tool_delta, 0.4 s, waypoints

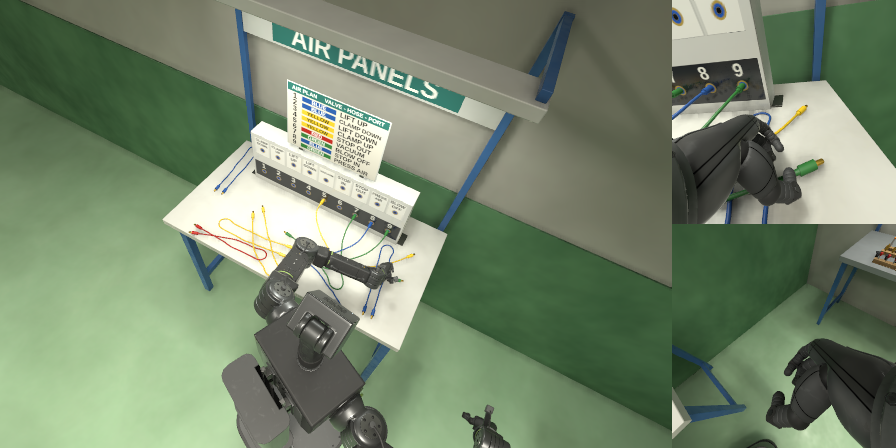R 524 1160 154, -29 78 55, 90 42 -13, 14, tips 14 21 90, 14 58 92, 5 37 62, -8 34 56, -18 33 50. L 393 1377 722, 56 83 -6, -11 1 -99, 14, tips 14 -21 91, 14 -58 91, 5 -37 63, -8 -33 55, -17 -33 50. Base. Camera 2212, 8 81 58, 99 -10 0

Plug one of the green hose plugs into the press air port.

R500500500500500500501i500501500m500500500l500500499 L502503531501500497501t500500500i500499500m500500500r500500500l500500500 B500500500
